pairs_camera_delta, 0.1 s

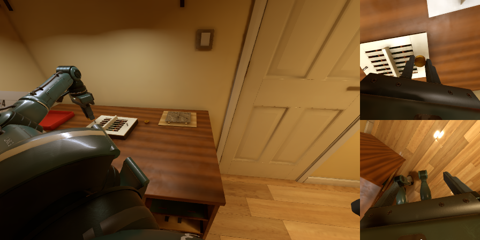R 366 180 179, 0 83 56, 71 40 -59, 110. L -461 -19 615, -1 83 56, -86 -29 42, 27. Base. Head 45 34. Camera 416, 0 -83 -56

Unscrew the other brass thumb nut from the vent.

R: position x=+0 y=+0 z=+0 | L: position x=+4 y=+21 z=-35 rotation rx=-0.3 ry=+19.9 rz=+12.9 grip=-6 | base forward=+0 left=+0 turn_left=+0.0
